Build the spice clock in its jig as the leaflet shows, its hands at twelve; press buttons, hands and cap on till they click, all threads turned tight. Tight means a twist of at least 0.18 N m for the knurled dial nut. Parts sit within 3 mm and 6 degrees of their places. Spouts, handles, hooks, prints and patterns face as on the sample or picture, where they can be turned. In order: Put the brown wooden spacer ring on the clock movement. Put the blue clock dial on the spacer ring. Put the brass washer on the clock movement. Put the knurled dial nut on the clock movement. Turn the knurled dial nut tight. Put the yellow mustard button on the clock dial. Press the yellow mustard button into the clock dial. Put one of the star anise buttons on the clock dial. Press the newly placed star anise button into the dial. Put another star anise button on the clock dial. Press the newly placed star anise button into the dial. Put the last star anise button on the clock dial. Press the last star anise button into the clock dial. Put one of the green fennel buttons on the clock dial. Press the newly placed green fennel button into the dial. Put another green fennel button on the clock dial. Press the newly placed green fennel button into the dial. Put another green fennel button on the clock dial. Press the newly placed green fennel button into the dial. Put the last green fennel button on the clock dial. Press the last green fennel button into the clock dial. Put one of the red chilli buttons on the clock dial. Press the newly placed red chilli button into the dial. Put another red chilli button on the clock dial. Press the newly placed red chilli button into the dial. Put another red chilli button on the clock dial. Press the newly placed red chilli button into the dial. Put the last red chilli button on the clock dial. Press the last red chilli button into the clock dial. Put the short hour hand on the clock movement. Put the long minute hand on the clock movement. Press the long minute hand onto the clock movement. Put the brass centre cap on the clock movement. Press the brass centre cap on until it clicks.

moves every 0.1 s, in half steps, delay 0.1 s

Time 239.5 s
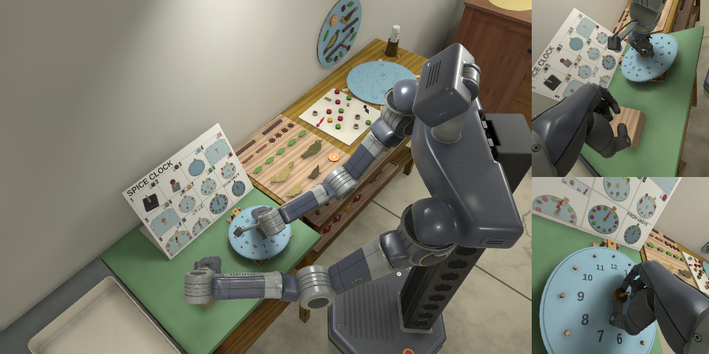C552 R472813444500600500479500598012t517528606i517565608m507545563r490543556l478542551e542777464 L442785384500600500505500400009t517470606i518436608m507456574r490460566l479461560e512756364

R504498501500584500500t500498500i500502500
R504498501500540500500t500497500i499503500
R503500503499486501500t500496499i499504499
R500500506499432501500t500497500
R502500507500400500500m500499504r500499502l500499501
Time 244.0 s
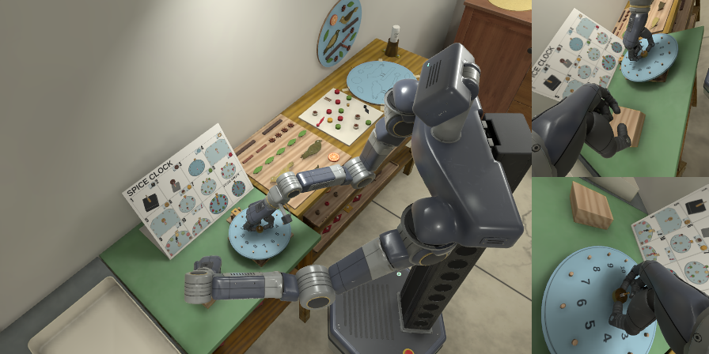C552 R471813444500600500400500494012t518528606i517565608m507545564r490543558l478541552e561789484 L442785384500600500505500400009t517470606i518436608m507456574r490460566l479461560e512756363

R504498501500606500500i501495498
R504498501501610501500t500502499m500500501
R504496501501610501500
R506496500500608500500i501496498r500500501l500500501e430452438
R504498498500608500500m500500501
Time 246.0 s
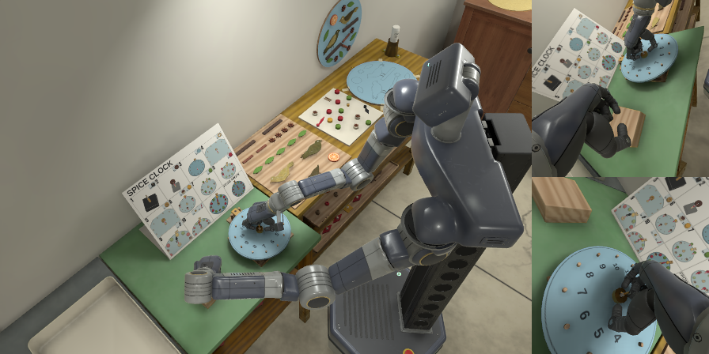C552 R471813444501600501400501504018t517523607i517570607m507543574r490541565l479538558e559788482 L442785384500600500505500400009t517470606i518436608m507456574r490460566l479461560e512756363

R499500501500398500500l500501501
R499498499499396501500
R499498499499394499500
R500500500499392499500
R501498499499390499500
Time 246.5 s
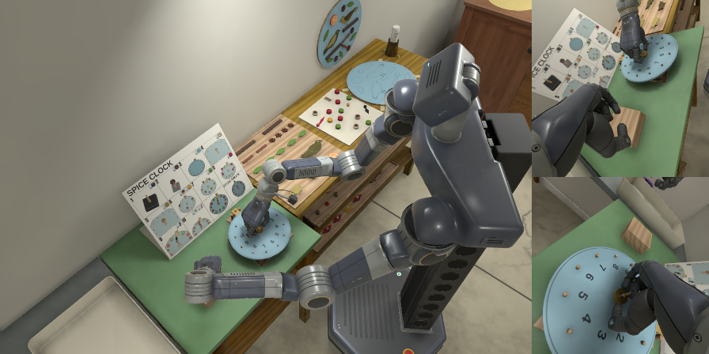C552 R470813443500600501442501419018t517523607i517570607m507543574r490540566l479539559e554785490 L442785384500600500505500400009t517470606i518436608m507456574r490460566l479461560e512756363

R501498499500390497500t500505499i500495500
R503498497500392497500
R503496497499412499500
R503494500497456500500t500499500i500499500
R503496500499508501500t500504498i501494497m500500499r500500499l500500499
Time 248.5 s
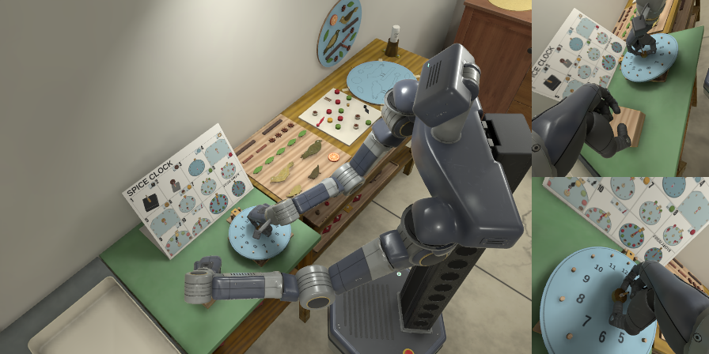C552 R471813444500600500436500577012t518528606i518565608m507545563r490542556l478541551e549784474 L442785384500600500505500400009t517470606i518436608m507456574r490460566l479461560e512756364

R504498498500608500500t500503499i501496499
R503498500500608500500t500501500i500499500
R503498500500594500500t500499500i500501500
R506498500500554500500t500497500i499502500
R506500503499504501500t500496500i499503499
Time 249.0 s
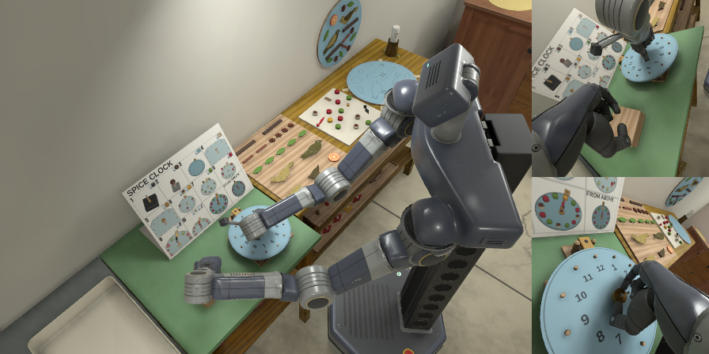C552 R471813443500600501525499597014t517527607i517567608m507545563r490543556l478541551e533767455 L442786384500600500505500400009t517470606i518436608m507456574r490460566l479461560e512756364

R502500507499446501500i500503499
R499500507500406500500t500498500m500499501r500499501l500500501e542564561
R502500504500394500500m500499505r500499502l500499504
R503500503500392500500m500498507r500498506l500499503
R502500504501392499500m500499507l501498505
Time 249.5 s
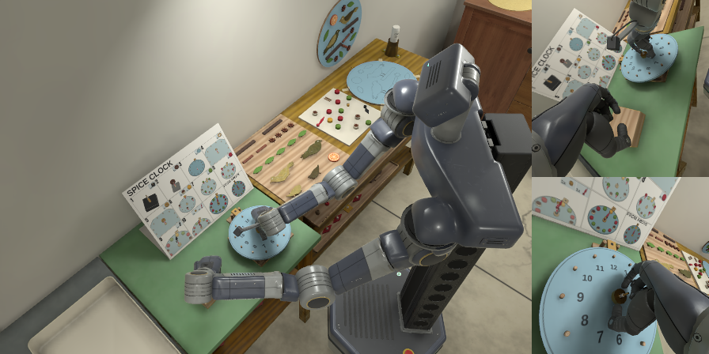C552 R471813444500600500460500592019t517523607i517570607m507544566r490541557l478541553e541777465 L442785384500600500505500400009t517470606i518436608m507456574r490460566l479461560e512756364

R500498503500392500500m500500506l500500503
R499498501500392500500r500500502l500500503
R499498501500392500500m500500503r500500502
R499500501500394500500r500500502l501500502
R499500501500396500500r500500502
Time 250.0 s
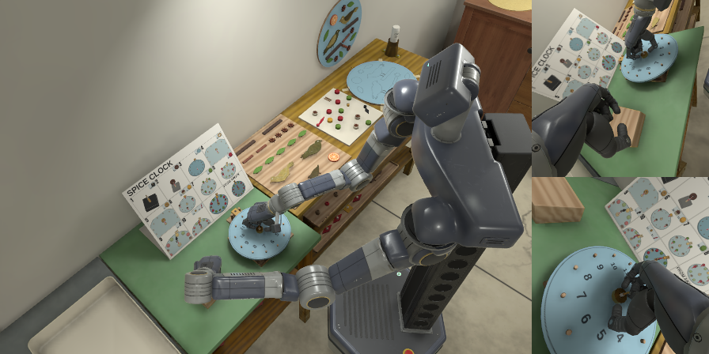C552 R471813444501600501401501512018t517523607i517570607m507543574r490540563l478540558e558788481 L442785384500600500505500400009t517470606i518436608m507456574r490460566l479461560e512756363

R499498501499396501500r500500502e496494537
R499498499497396500500r500500502l500499501
R499500499499396499500
R500500500500392500500
R500498500500390500500
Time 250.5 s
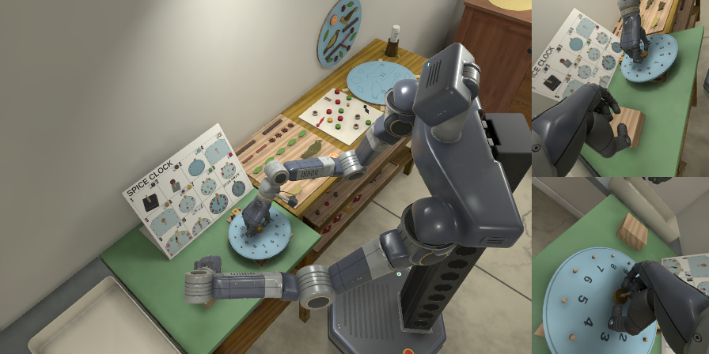C552 R470814443500600501435501424018t517523607i517570607m507543574r490540566l478539560e555786490 L442785384500600500505500400009t517470606i518436608m507456574r490460566l479461560e512756363

R501498499500390497500t500505500i500496501
R503498497500392497500
R503496497499400499500i500495500
R503494497499438499500t500500499i500499499
R503494500499478499500t500505497i501493496m500500499r500500499l501500499
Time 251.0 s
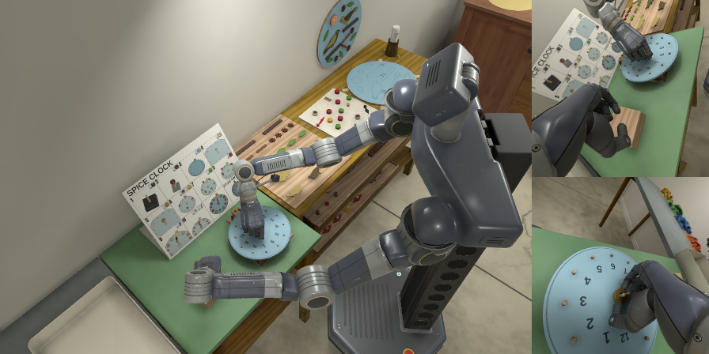C552 R470814443500600501526501403013t517527607i517566608m507543574r490540566l478539560e533770492 L442786384500600500505500400009t517470606i518436608m507456574r490460566l479461560e512756364

Rt501513494i503487493m500500497r500500497l501500497
Rt501518492i503483491
R503498500t502516493i503485492m500500497r500500497l501500497
R503498500500508500500t502515494i503485494m500500497r500500497l501500497
R501500501501546501500t501513494i502486494m500500497
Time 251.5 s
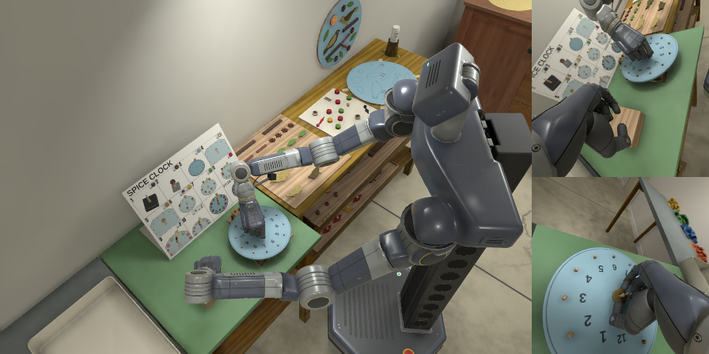C552 R470813443500600500529500404011t517528606i518565607m507543571r490540562l479539556e530768491 L442785384500600500505500400009t517470606i518436608m507456574r490460566l479461560e512756364

R502500504501586501500t501512495i502488495m500500497r500500497l500500498
R503502506500606500500t501510496i502490496m500500497l500500498
R503502506500610500500t501508496i502492496m500500497r500501497l500501498
R504502504500610500500t501506497i501493497m500500497l500501498
R504500504500608500500i500494498
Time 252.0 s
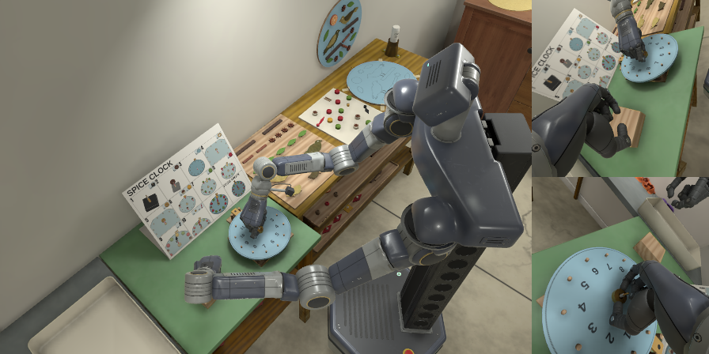C552 R470813443500600501448501415011t517528607i518565608m507543566r490540558l479540553e548782493 L442785384500600500505500400009t517470606i518436608m507456574r490460566l479461560e512756363

R504500504501606501500t501505498m500501498r500501499l500501499
R504500504501606501500
R506500503501604501500t501504498i501494498m500501499r499501499l500501499
R506500503501604501500m500501499r499501499
R504500501501606501500t500503498i501495498
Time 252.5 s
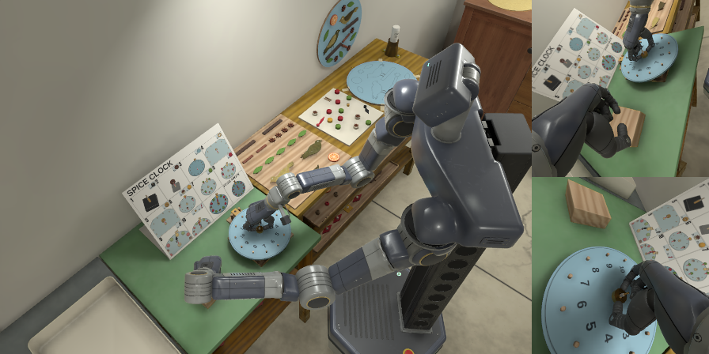C552 R471813444501600500400501498012t518528606i518565608m507544563r490542557l478541551e560789485 L442785384500600500505500400009t517470606i518436608m507456574r490460566l479461560e512756363

R504500501501608501500r500502499
R504500501499608501500
R504498501499610501500e431458442
R503498500500610500500t500504498
R503498500500608500500
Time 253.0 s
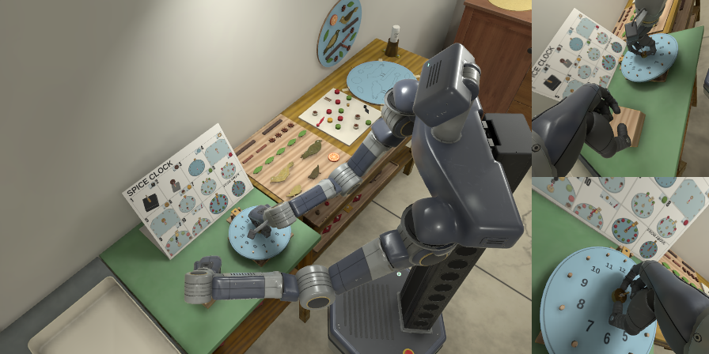C552 R471813444500600500447500585012t518528606i518565608m507545563r490543556l478542551e547782472 L442785384500600500505500400009t517470606i518436608m507456574r490460566l479461560e512756364

R503498500500608500500t500501499i500498499
R503498500500606500500t500499500i500501500
R506500500500572500500t500498500i500502500
R506502503500524500500t500496500i500503500
R503502506499468501500t500496500i500503500
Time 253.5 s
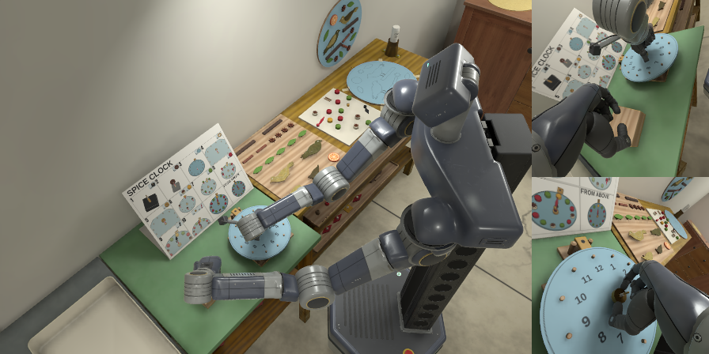C552 R472813443500600501527499596014t517527606i518567608m507545563r490543556l478542551e532765454 L442786384500600500505500400009t517470606i518436608m507456574r490460566l479461560e512756364

R500500506499420501500t500498500m500500501r500499501l500500501
R503500506500396500500i499502500m500499505r500498504l500499504
R502500504500392500500m500499506r500499503l501497504
R500500503500392500500m500500506r500498506l501498505e554552577
R500498503500390500500m500500506r500499504l500500503
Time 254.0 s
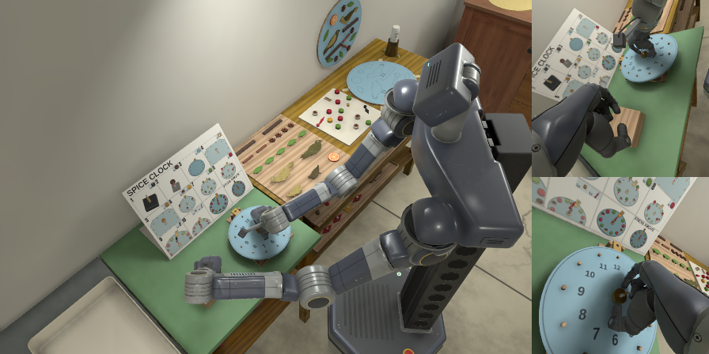C552 R471814444500600500449500586018t518524606i517570608m507544568r490542559l478539554e543779467 L442785384500600500505500400009t517470606i518436608m507456574r490460566l479461560e512756364

R500498503500390500500t499500500m500499505r500500504l500500503
R499498501500392500500r500500502
R499500501501394501500r500500502l500500502
R499500501501396501500m500500501r500500502l501500502
R500498500500398500500r500500502
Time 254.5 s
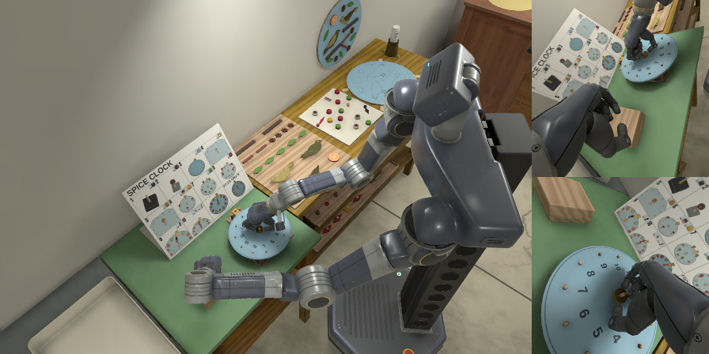C552 R471814444500600501400500501018t517524606i517570608m507543573r490541564l478539559e559788483 L442785384500600500505500400009t517470606i518436608m507456574r490460566l479461560e512756363

R500498500499398499500
R497500500499394499500
R497500500499392499500
R500498500499392499500
R501498499499392499500t500501500i500499500
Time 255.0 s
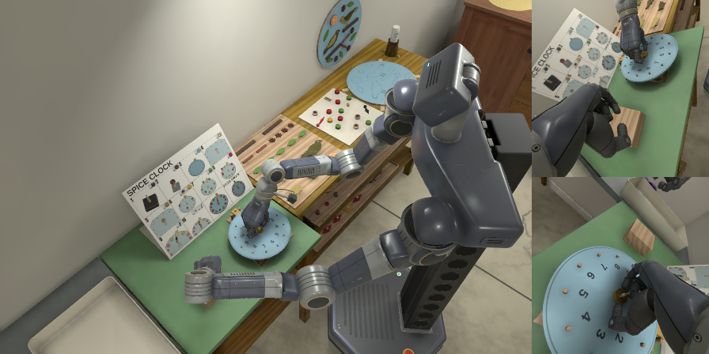C552 R470814444500600501445501416018t517524606i517570608m507543574r490541566l479539560e553785491 L442785384500600500505500400009t517470606i518436608m507456574r490460566l479461560e512756363

R503498497499390499500t501505500i501495500
R503496497500390500500i501495500
R501494499500420500500i501496500
R501496499499466499500t500501499i500496498
R504498501500520500500t500509496i501490495m500500497r500500497l500500498
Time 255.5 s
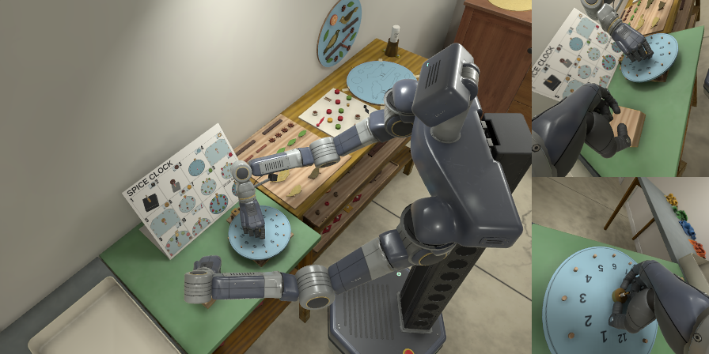C552 R470814443500600501529501404012t518527607i518566608m507543574r490541566l479539560e531768492 L442786384500600500505500400009t517470606i518436608m507456574r490460566l479461560e512756364

R503500503501572501500t501516493i503484491l500500497e559550525
R503498506499602501500t501516493m500500497r500500497l501500497
R503498506499608501500i503485493m500500497r500500497l501500497
R502498504500608500500t502514494i502486493m500500497r500500497
R503498503500610500500t502512495i502487494m500500497r500500497l500500498
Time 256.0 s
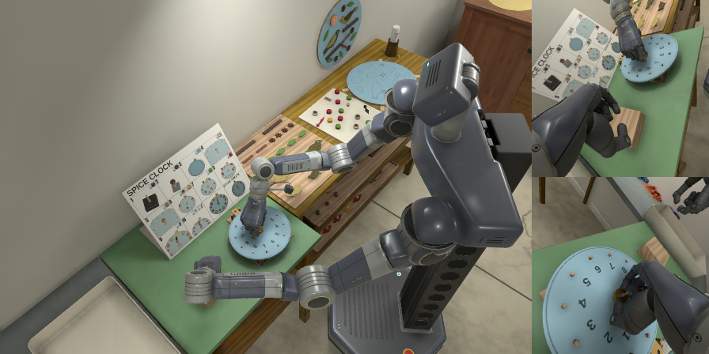C552 R470814443500600501455501411011t517528606i518565608m507543570r490541562l479539556e546780494 L442785384500600500505500400009t517470606i518436608m507456574r490460566l479461560e512756363

R503500503500608500500t502510496i502489495m500500497r500500497l500500498
R504498504501606501500t501509496i502490496m500500497l500501498
R506500503501604501500t501507497i501492497m500500497r500501497l500501498
R504500501501604501500t500506497m500500497l500501498
R504500501500604500500t500505497i500493497m500501498
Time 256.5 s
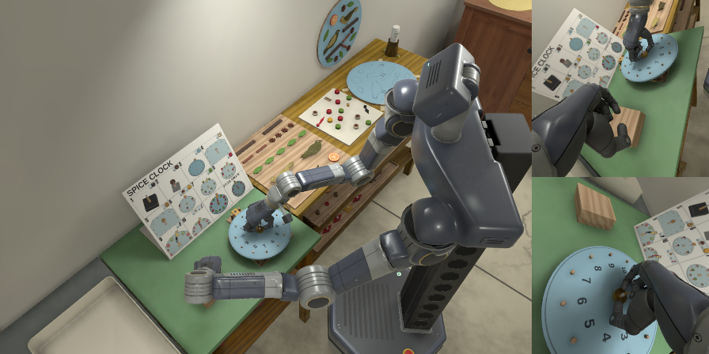C552 R471814444500600500400500490011t517528606i518565608m507543565r490541558l479540553e560789486 L442785384500600500505500400009t517470606i518436608m507456574r490460566l479461560e512756363

R504500501500606500500t500505498i500494498r499501499l500501499
R504498501500610500500t501504498m500501499
R504498501501610501500m500501499r499501499l500501499
R504498501501608501500r500501499
R504498501500608500500i501495498
